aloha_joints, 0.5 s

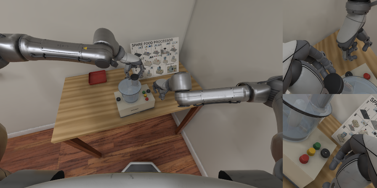R joints 58 57 -82 131 28 -63 72, 542 -102 154, 0 0 -100, 88 48 0, 15, tips 16 29 122, 18 73 124, 7 47 80, -11 44 71. L joints 83 57 -82 123 73 -44 25, 577 37 279, 1 0 -100, -42 91 -1, 40, tips 14 -21 134, 26 -77 135, 7 -77 135, -11 -47 60. Torso joints 834. Base. Head 0 52. Camera 132 0 686, 62 0 -79, 0 -100 0
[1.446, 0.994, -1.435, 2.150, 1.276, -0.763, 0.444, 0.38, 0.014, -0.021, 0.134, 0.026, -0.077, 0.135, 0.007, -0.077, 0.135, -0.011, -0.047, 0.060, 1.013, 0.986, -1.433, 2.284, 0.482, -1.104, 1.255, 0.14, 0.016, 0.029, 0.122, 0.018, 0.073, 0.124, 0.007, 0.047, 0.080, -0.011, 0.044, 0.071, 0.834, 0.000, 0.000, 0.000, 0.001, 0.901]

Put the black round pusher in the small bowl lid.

[1.435, 0.991, -1.438, 2.151, 1.258, -0.760, 0.450, 0.43, 0.013, -0.018, 0.134, 0.026, -0.079, 0.135, 0.007, -0.079, 0.135, -0.011, -0.047, 0.060, 1.012, 0.986, -1.433, 2.284, 0.482, -1.104, 1.255, 0.14, 0.016, 0.029, 0.122, 0.018, 0.073, 0.124, 0.007, 0.047, 0.080, -0.011, 0.044, 0.071, 0.834, 0.000, 0.000, 0.000, 0.001, 0.901]
